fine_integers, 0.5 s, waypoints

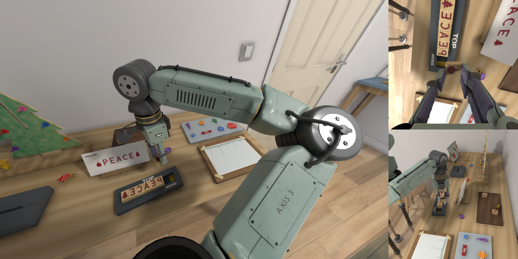R 538 -30 111, 2 -3 -100, 97 25 1, 31. Base. Camera 236 -31 445, 73 -28 -63, -36 -93 0
53757,-3032,11056,19092,24522,-200,3109,0,0,0

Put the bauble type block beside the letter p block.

50724,-4347,6518,21868,23931,-1888,2742,-16,-8,0
